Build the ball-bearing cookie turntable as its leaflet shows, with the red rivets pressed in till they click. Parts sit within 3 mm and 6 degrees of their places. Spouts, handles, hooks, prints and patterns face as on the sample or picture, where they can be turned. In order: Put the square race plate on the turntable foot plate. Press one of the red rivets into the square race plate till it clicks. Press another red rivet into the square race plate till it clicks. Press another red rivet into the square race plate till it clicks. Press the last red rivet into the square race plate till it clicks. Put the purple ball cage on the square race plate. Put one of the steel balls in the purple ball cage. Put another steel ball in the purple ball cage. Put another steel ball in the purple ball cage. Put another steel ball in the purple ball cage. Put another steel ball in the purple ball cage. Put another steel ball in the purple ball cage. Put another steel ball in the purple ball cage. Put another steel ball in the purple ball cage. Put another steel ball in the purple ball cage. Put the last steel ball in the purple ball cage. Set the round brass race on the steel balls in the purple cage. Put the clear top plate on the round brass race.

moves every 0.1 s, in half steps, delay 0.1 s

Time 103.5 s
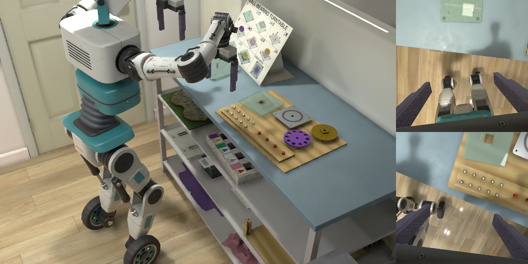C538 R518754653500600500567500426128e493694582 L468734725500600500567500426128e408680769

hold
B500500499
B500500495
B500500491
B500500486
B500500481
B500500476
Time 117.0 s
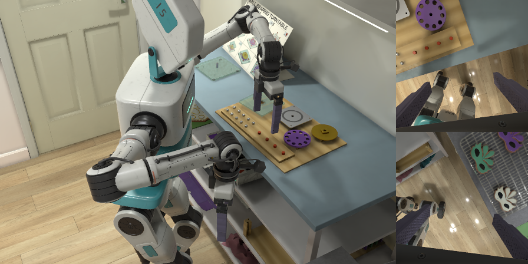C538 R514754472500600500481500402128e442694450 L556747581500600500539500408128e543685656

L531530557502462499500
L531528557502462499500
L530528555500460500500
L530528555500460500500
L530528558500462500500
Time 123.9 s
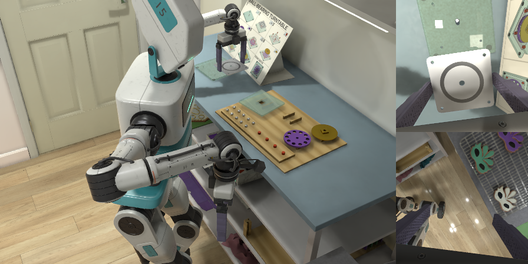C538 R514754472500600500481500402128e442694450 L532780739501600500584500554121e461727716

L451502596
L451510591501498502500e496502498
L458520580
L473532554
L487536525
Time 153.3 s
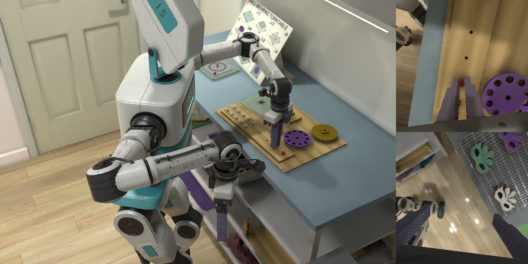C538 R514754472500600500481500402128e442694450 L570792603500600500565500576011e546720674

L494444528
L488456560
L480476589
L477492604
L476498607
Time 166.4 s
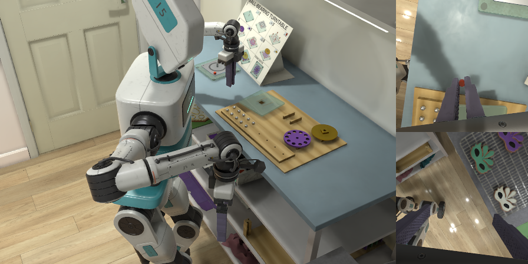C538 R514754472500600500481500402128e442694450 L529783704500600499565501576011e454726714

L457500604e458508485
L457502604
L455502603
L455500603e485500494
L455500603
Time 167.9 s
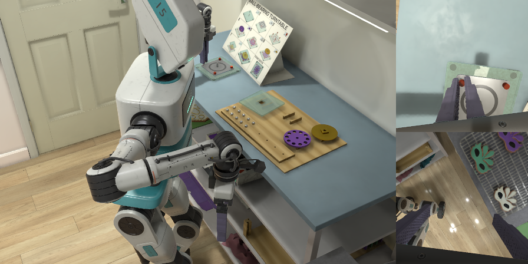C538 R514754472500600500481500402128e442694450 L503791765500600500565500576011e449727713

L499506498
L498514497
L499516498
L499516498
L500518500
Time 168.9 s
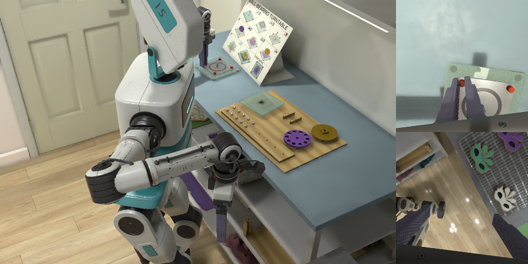C538 R513754471500600500481500402128e442694450 L503796765500600501565499576011e449728712

hold
L501514502
L501504502497500500510e499506498
L500502500497500500509e500506500
L500502500e499502498
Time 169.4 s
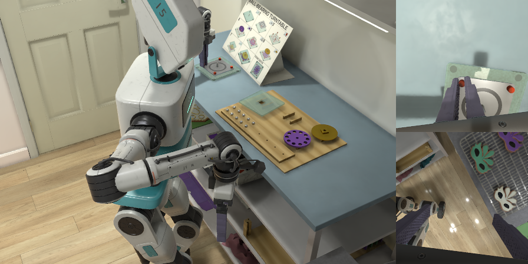C538 R514754472500600500481500402128e442694450 L503796765500600499565500576013e449728712

Le500498500
L501500502
L500492500
L500484500
L500482500
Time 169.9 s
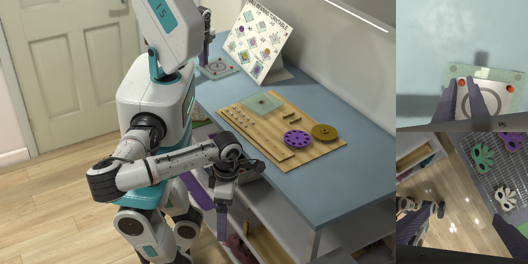C538 R514754472500600500481500402128e442694450 L503794765500600499565500576020e449727713

L500484500
L500488500
hold
hold
L500500500500500500486
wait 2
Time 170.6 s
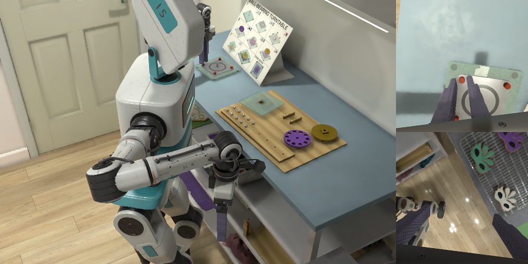C538 R514754472500600500481500402128e442694450 L503791765500600499565500576020e449726713

hold
hold
hold
L500502500
L500508500
L500514500
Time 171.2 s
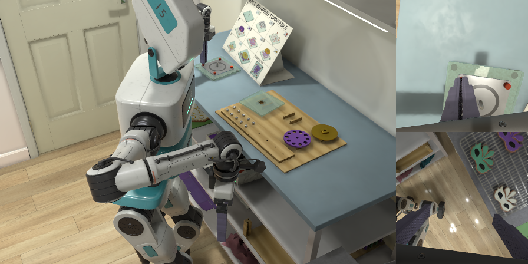C538 R514754472500600500481500402128e442694450 L503792765500600499565500576003e449727713

L500518500
L500522500e503514500
L500530500
L500538500
L498538501498500501500
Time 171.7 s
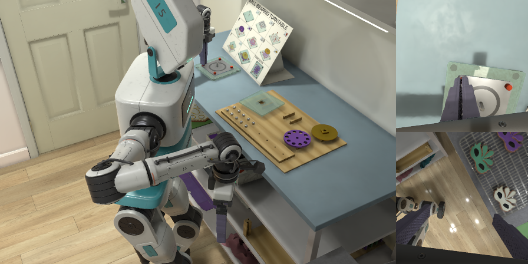C538 R513754471500600501481501402128e442694450 L503793765501600501565499576003e449728713

hold
hold
L498516501
L502492499
L514460479
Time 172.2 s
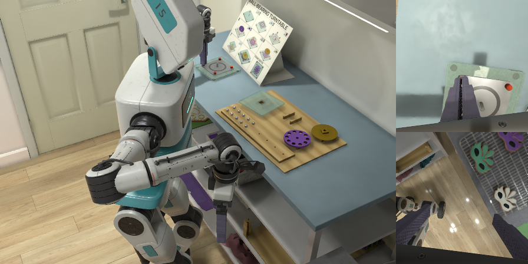C538 R514754472500600500481500402128e442694450 L503793765500600500565500576003e449727713

L527434454500500500540e493490498
L541450428500500500540
L551482415500500500540
L556498409498500501540
L558500405497500500540e511504504
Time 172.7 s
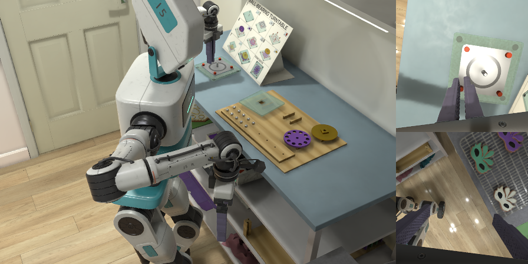C538 R514754472500600500481500402128e442694450 L514783746500600500565500576031e447725712

L558500405497502500540e518508507
L559500406499502498540e525504509
L559500406499500498540e531500511
L556500406497500500540e540500512
L556498406497500500532e551496514
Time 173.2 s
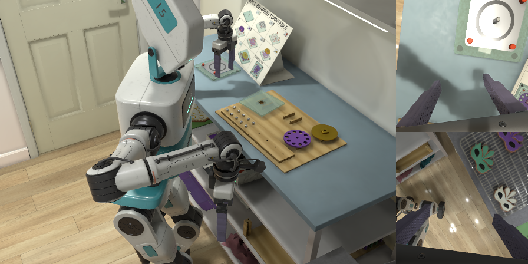C538 R514754472500600500481500402128e442694450 L529783720500600500565500576107e455726715

L556500406e554492514
L556502406e565494513
L556498406500502500500e574496511
L556498406
L556500406
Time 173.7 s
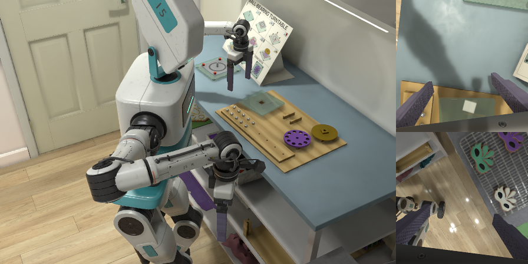C538 R514754472500600500481500402128e442694450 L545783694500600500566500575119e474724718

L556500406
L557500408
L557500408
L556500406
L556500406
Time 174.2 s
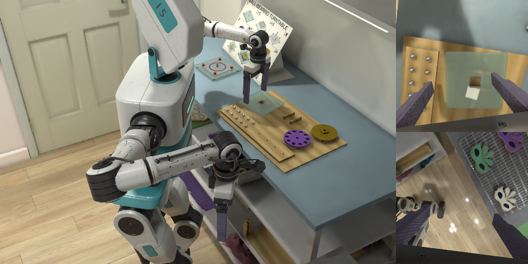C538 R514754472500600500481500402128e442694450 L560783668499600500566500575119e501721714

L557498408
L557498408e592484452
L556500406499502498500e586488448
L556498406e583492441
L556500406e578492434
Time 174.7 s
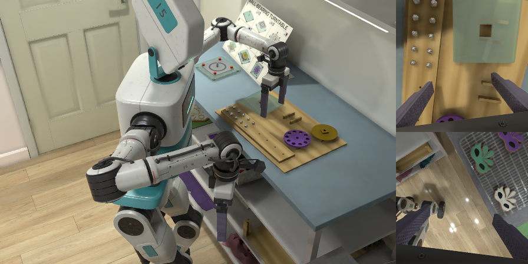C538 R514754472500600500481500402128e442693450 L575783642499600500566500575119e526718699

L557500408
L556500406
L555500407
L551504415
L540512437
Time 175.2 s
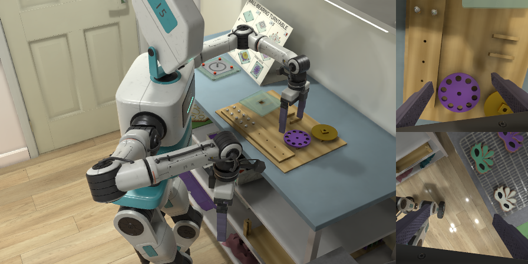C538 R514754472500600500481500402128e442694450 L589783617499600500566501575119e544717677

L525518460
L512514483
hold
hold
hold
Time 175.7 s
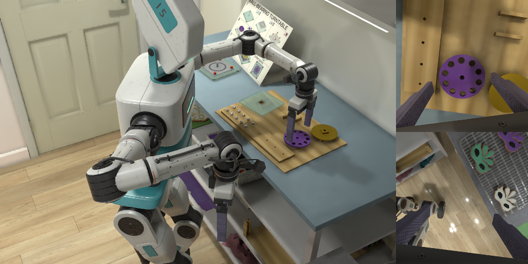C538 R514754472500600500481500402128e442694450 L593786612500600500567500575119e547718672

hold
hold
L500510500
L498520501
L498524501
L500522500
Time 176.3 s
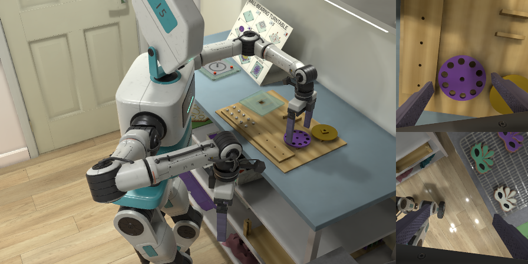C538 R514754472500600500481500402128e442694450 L593789612500600499566500575119e547719672

L500522500
L500520500
L500514500
L500508500
hold
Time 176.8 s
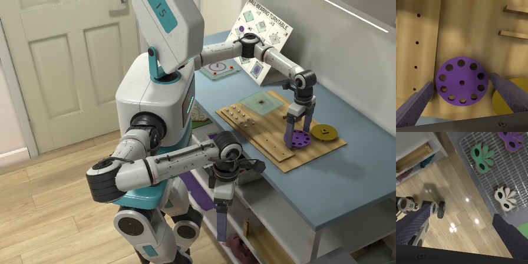C538 R514754472500600500481500402128e442694450 L593793612500600499566500575119e547721672

hold
L500500500500500500475
hold
hold
hold
hold
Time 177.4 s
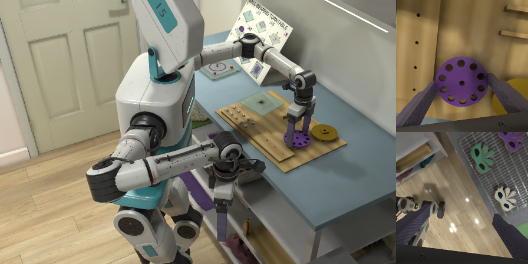C538 R514754472500600500481500402128e442694450 L593793612500600499567500575104e547721672

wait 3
L498482501
L498462504
L490442523500502500500
L479434544
L465456570500502500500
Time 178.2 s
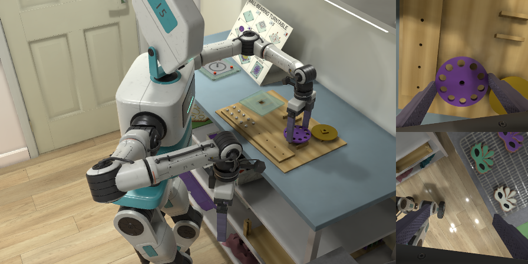C538 R514754472500600500481500402128e442694450 L591784615500600499567500574104e544717677

L454484591e447490579
L450498599501504502500
L449500600
L450500599501504502500
L450500599
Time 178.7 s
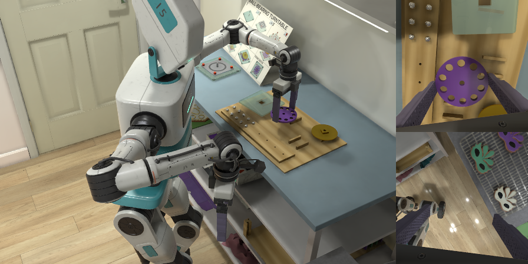C538 R514754472500600500481500402128e442694450 L579780640501600500569500572104e527717699

L450500599501502502500
L450500599501502502500
L450502599501504502500
L451502601
L451500601500502500500
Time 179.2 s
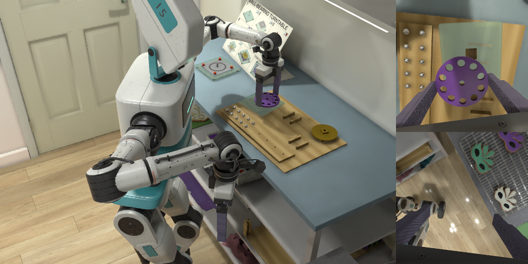C538 R514754472500600500481500402128e442694450 L566781668501600500571500570104e502720713

L449500600500504500500
L449500600
L450500599501502502500
L453500599501502502500e427514503
L451500601501504502500e434516500
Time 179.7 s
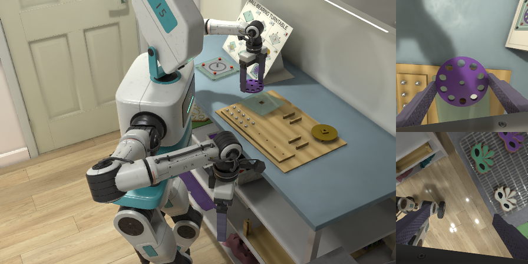C538 R514754472500600500481500402128e442694450 L552781695501600499573500568104e479723718

L450500599e438514498
L450500599500502500500
L450502599501504502500
L451500601
L451500601503502500500e471506495
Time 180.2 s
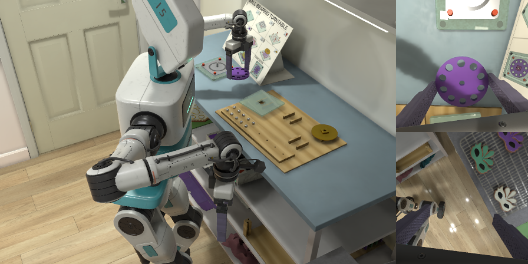C538 R514754472500600500481500402128e442694450 L539781723500600499575501566104e464725717

L450500599502504499500e476508496
L450500599e482504496
L450502599503502500500
L453508597503504500500
L457516589
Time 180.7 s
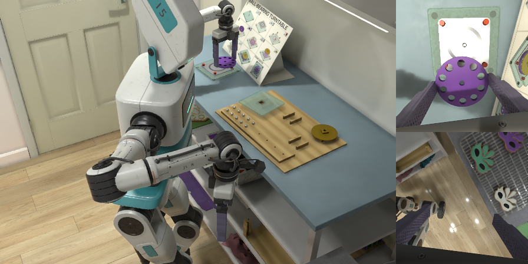C538 R514754472500600500481500402128e442694450 L525781750500600499577500564104e460725716

L471528560
L487534533
L497522512
L501508502
hold
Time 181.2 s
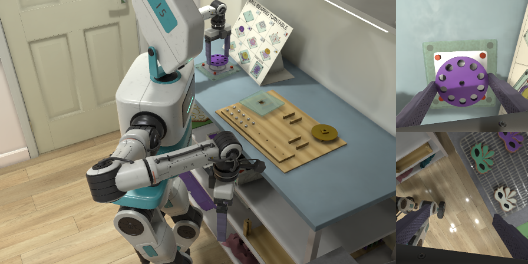C538 R514754472500600500481500402128e442694450 L520787762500600500578500563104e460725716

hold
L499506498e500508500
L498516497498500501500
L498522497
L499524498
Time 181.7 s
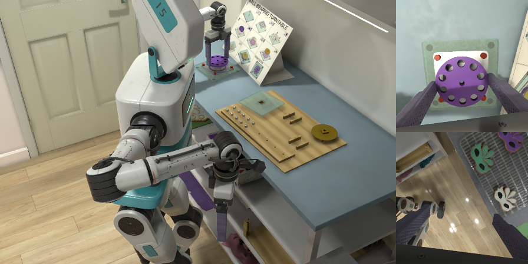C538 R514754472500600500481500402128e442694450 L520790761500600499578501563104e460726716

L499524498
L500522500
L500514500
hold
hold
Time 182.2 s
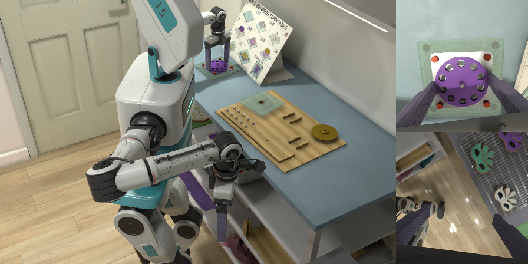C538 R514754472500600500481500402128e442694450 L520795761500600499578501563104e460727716

hold
L500500500500500500513
hold
hold
hold
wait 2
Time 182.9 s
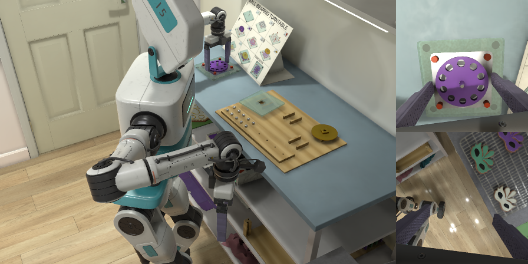C538 R514754472500600500481500402128e442694450 L520795761500600499578501563117e460727716

L500488500
L502466499
L501452479e492500499
L504450446
L506462417500498503460
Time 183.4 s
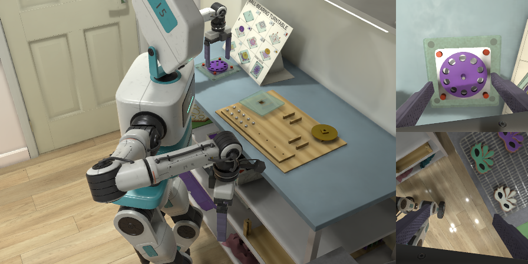C538 R514754472500600500481500402128e442694450 L520786756500600500578500563117e457726715

L507482398498498504460e470506490
L508496390497498502460e473508491
L510502389e474486492
L509502387497498502460
L508500385495498504460
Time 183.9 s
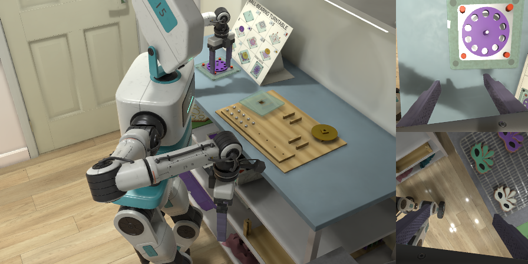C538 R514754472500600500481500402128e442694450 L522784727498600500576502564077e450725713

L509500387495498504460
L509502387497498502460e511502504
L510502386497498502460e523506507
L510500386495498504480e534500512
L510500386e543496513
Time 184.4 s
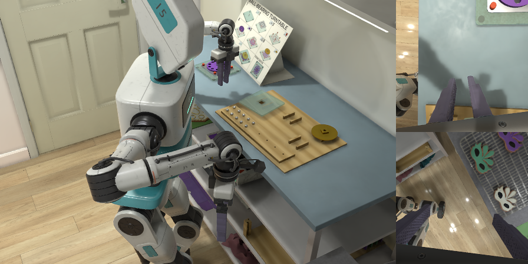C538 R514754472500600500481500402128e442694450 L524784696495600498575505566023e455724715

L509500387e553502512
L510500389497498502500
L510504391495498504500
L508512408
L504522439
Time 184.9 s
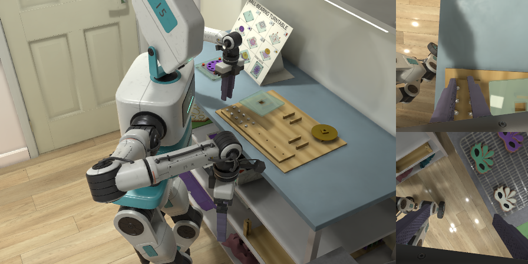C538 R514754472500600500481500402128e442694450 L526785668493600497574508566023e473722718

L501522469
L501510489
hold
hold
hold
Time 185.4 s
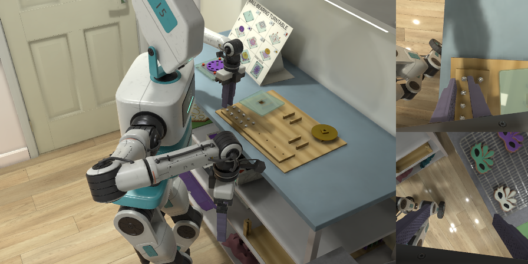C538 R514754472500600500481500402128e442694450 L526788664493600496574508566023e476722718

L501510502
L504518502500498500500
L504520505
L502518503
L501518502
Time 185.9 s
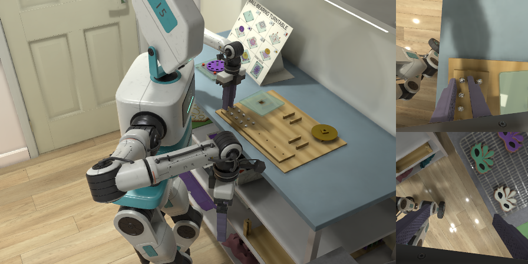C538 R514754472500600500481500402128e442694450 L527792664492600496574508567023e476722718

L500518500
L499512498
L500506500
L500502500
hold
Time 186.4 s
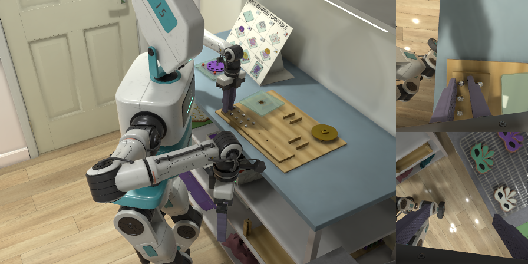C538 R514754472500600500481500402128e442694450 L527794664493600496574508567023e477721718

L500500500501500502477
hold
hold
hold
hold
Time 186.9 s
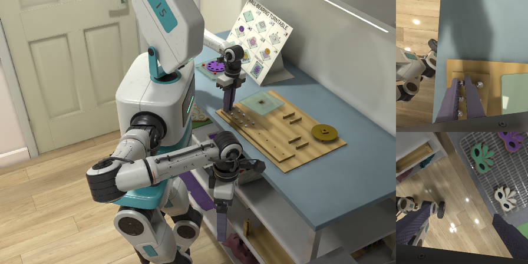C538 R514754472500600500481500402128e442694450 L527794664492600496574508567012e478721718

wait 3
L500480500
L499460506
L496452531e464512500
L494454560499498498500
L491472583500498497500
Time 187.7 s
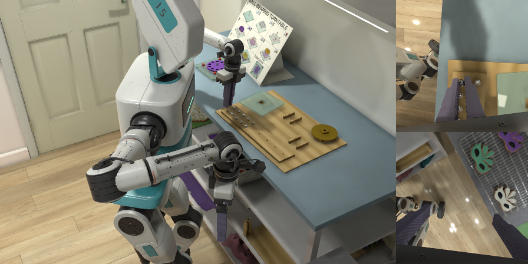C538 R514754472500600500481500402128e442694450 L527786669493600496574508567011e470723717

L489492597503498498500
L491500603
L491500603503498498500e449506486
L490502601503498498500e457508487
L488502603503498498500e469504489
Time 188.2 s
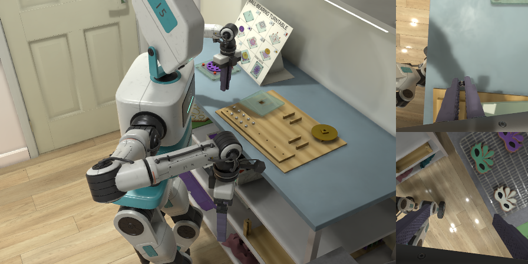C538 R514754472500600500481500402128e442694450 L524784695495600496572506569011e454724714

L491500603503498498500e478500492
L491500603e484498495
L491502603503498498500e493498498
L491500603503498498500e500502500
L491498603505498496500e500498500
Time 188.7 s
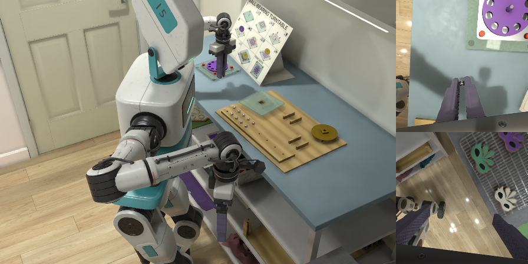C538 R514754472500600500481500402128e442694450 L522784723497600497571504570011e450725713

L490502601e507498502
L492508597503498498500e514498505
L493516589503498498500e520502507
L496526561
L500530530
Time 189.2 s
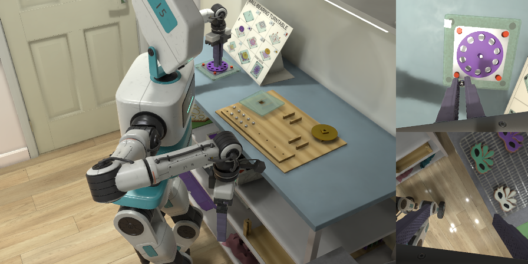C538 R514754472500600500481500402128e442694450 L519787749500600498570501571011e454725714

L500520510
hold
hold
hold
L503510500
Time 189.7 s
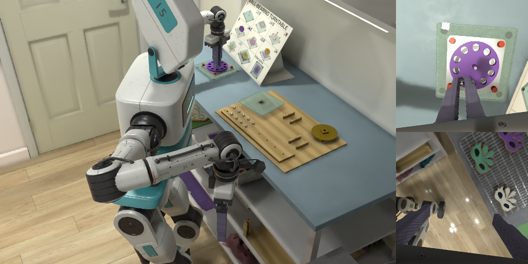C538 R514754472500600500481500402128e442694450 L519790751500600500570500571011e454725714

L504518499
L502518499
L502514499
hold
hold
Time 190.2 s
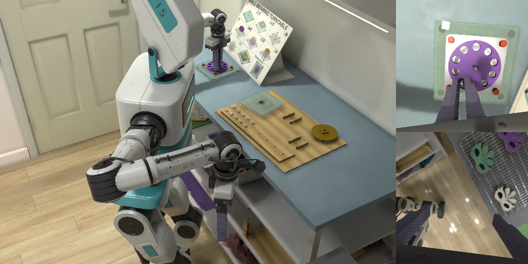C538 R514754472500600500481500402128e442694450 L519794751500600499570501571011e454725714

L500500500
hold
L500500500500500500510
L500500500500500500508
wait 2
L500496500
L500478500
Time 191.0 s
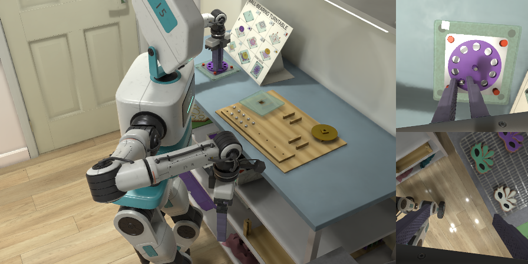C538 R514754472500600500481500402128e442694450 L519794751500600499570501571019e454725714

L501460492
L508458461500496500500e490498497
L513464429500492500504e484500495
L516478407500490500500e482506493
L519494397500488500500
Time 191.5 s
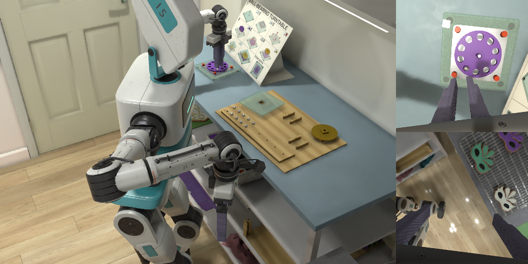C538 R514754472500600500481500402128e442694450 L521785741500600500567500574019e451725713

L521500393498488501500
L521502393498488501500e504500502
L521502393497488500500e512508503
L521500393497488500500
L522500392497490500500
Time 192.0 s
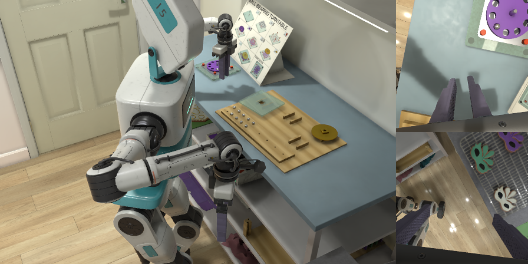C538 R514754472500600500481500402128e442693450 L527784712500600501558500581023e453725714

L521502393497490500500
L522500394499488498500e550502512
L521500393500488500500e562502515
L521504396498488501500e575496513
L519508404497488500500e575492508
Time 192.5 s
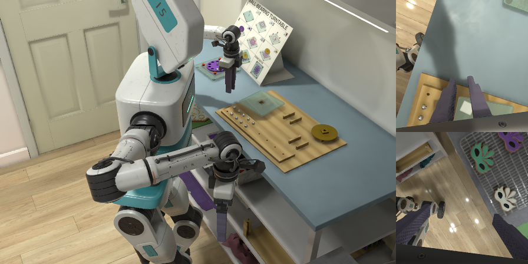C538 R514754472500600500481500402128e442694450 L532784682500600501550499587023e468724717

L512516430497490500500
L508522458
L504516482
L501506494
hold
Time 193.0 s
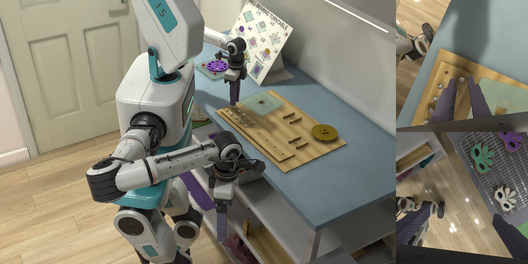C538 R514754472500600500481500402128e442694450 L534788669500600500545500589023e477722718

hold
L501514502
L501528502
L500528500
L499520498
